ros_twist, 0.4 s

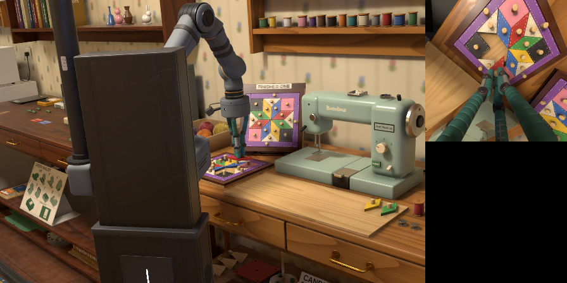R 532 -83 832, 0 -1 -100, 51 86 -1, 10. Base. Camera -1140 -461 1376, 93 26 -28, 25 -97 -8

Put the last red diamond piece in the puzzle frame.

twist: {linear: {x: 0.018, y: 0.026, z: -0.030}, angular: {x: 0.00, y: 0.00, z: -0.15}}
gripper: {position: 0.001}
cmd_vel: {linear: {x: 0.000, y: 0.000}, angular: {z: 0.000}}
